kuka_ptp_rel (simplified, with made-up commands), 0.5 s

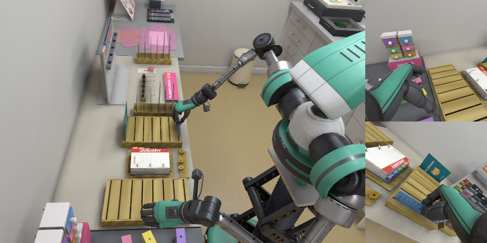R joints 40 104 -72 121 25 -22 75, 397 -438 46, 13 -1 -99, 99 -9 14, 0, tips 15 39 125, 24 52 126, 6 53 126, -10 41 66, -21 39 60. L joints 31 24 -14 107 44 -78 37, 547 114 171, 1 -56 -83, -100 0 -1, 96, tips 15 12 123, 21 -106 124, 4 -106 125, -13 -107 122, -28 -104 102. Torso joints 300. Base. Camera 640 632 1001, -18 -73 -65, -98 16 9

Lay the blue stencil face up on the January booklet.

R: PTP_REL {A1 -0.69, A2 1.23, A3 1.72, A4 0.83, A5 2.62, A6 -0.02, A7 -1.73}
R: GRIP(0.5)
R: SET_thumb({thumb_x 1.9, thumb_y 13.5, thumb_z -7.1})
R: SET_index({index_x -2.3, index_y -6.4, index_z -2.9})
R: SET_middle({middle_x 0.1, middle_y -5.6, middle_z -4.5})
R: SET_ring({ring_x 0.1, ring_y 0.0, ring_z -5.1})
R: SET_little({little_x 0.8, little_y 0.5, little_z -3.9})
